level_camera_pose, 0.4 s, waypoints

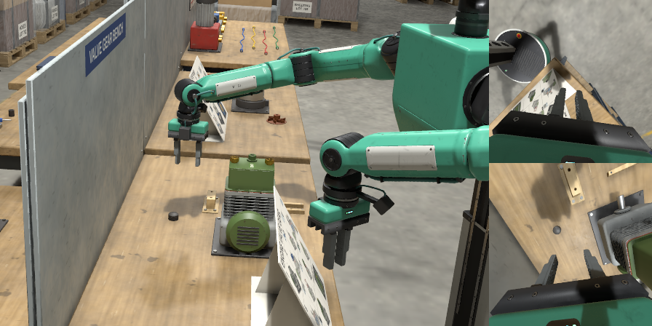R -127 727 2028, 1 100 0, 98 -1 -21, 51. L 204 614 1209, 1 100 0, -81 1 -58, 19. Base. Camera 933, 2 34 94, 100 -6 0
R468682757501600500598499479051 L551653552501600500419501442019 B500500500

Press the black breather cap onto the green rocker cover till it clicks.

R458716760501600501599499484054
